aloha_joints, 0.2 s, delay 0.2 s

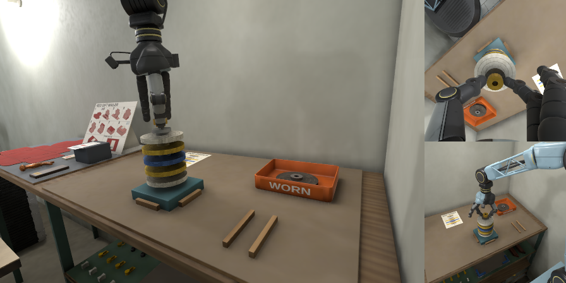R joints 10 16 25 108 -8 58 -31, 631 111 223, 1 0 -100, 65 76 1, 35, tips 0 -30 175, 30 95 176, 0 28 177, -30 95 176. Torso joints 479. Base. Camera 230 -311 278, 81 54 -22, 54 -84 -7
[0.178, 0.277, 0.438, 1.883, -0.138, 1.004, -0.545, 0.23, 0.000, -0.030, 0.175, 0.030, 0.095, 0.176, 0.000, 0.028, 0.177, -0.030, 0.095, 0.176, 0.479, 0.000, 0.000, 0.000]

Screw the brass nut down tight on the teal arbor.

[0.282, 0.301, 0.569, 1.875, -0.191, 1.020, -1.125, 0.46, 0.000, -0.050, 0.176, 0.030, 0.121, 0.160, 0.000, 0.046, 0.179, -0.030, 0.121, 0.160, 0.478, 0.000, 0.000, 0.000]
